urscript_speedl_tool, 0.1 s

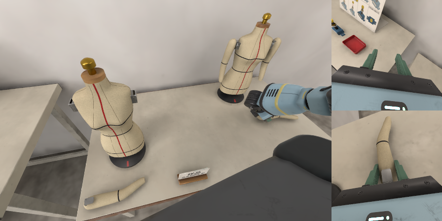R 556 575 475, 70 70 12, 16 1 -99, 41. L -537 238 165, -57 57 59, 73 3 68, 51. Base. Head -22 48. Camera 601, 0 74 67, 100 0 0

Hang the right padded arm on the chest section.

speedl(in_tool([0.015, 0.037, -0.145, -0.13, -0.20, -0.01]), a=5) # right
rq_move(183) # right
speedl(in_tool([-0.033, 0.105, -0.075, -0.36, -0.38, 0.31]), a=5) # left
rq_move(117) # left
set_base([0.000, 0.000, 0.00])
set_head([0.00, 0.00])
